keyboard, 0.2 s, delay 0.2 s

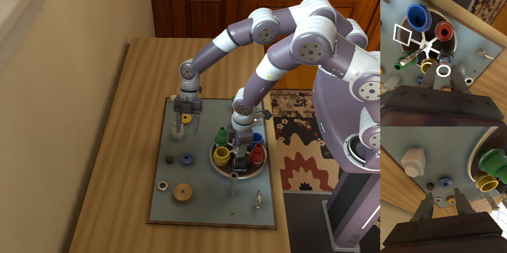R -39 950 819, -8 90 -43, 98 -1 -20, 51. L 136 927 711, -2 100 0, 20 0 -98, 36. Base. Camera 1873, -2 75 66, 100 3 0

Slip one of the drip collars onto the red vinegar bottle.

R> a10 f5 w16 e3 x1 L> d19 f1 w8 x13
